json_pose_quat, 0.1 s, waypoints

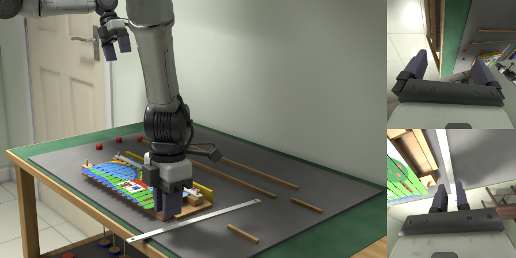R 72 -486 58, 0 0 -100, 18 -98 0, 21. L 223 330 235, 10 -38 -92, 22 -89 40, 94. Base. Camera -268 -1322 492, 41 87 -29, 91 -42 1
{"right": {"position": [0.072, -0.486, 0.058], "rotation": [0.000, -0.996, -0.089, -0.002], "gripper": 0.021}, "left": {"position": [0.223, 0.330, 0.235], "rotation": [0.201, 0.972, 0.120, 0.028], "gripper": 0.094}, "base": [0.000, 0.000, 0.000]}

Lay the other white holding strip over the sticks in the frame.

{"right": {"position": [0.115, -0.479, 0.046]}, "left": {"rotation": [0.198, 0.973, 0.118, 0.028]}}
